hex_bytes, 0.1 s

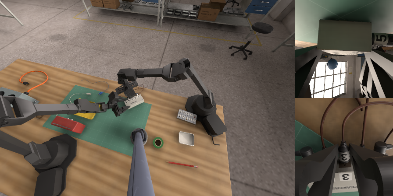R -126 624 373, 11 99 -13, 88 -3 47, 14. L -139 612 305, 75 52 41, -47 -1 88, 55. Camera 649, 0 87 49, 100 0 0

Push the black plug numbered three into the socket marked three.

7F18068017EE7F9806F118008008008008027F74F9
